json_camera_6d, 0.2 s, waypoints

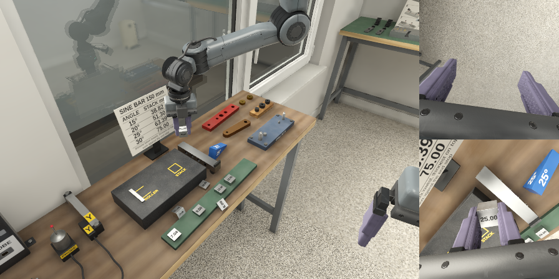R -89 -31 890, 0 77 63, 98 -13 15, 27. L 269 151 367, 1 78 63, 89 29 -37, 94. Base. Camera 667, -1 -78 -63
{"right": {"position": [-0.089, -0.031, 0.890], "rotation": [-0.200, -0.619, 0.759, 0.980, -0.130, 0.152], "gripper": 0.027}, "left": {"position": [0.269, 0.151, 0.367], "rotation": [0.465, -0.559, 0.686, 0.885, 0.288, -0.366], "gripper": 0.094}, "base": [0.000, 0.000, 0.000]}

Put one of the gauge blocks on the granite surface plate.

{"right": {"position": [-0.094, -0.014, 0.877], "rotation": [-0.351, -0.585, 0.731, 0.936, -0.223, 0.271], "gripper": 0.000}, "left": {"position": [0.269, 0.151, 0.367], "rotation": [0.465, -0.559, 0.686, 0.885, 0.288, -0.365], "gripper": 0.094}, "base": [0.001, 0.000, 0.000]}
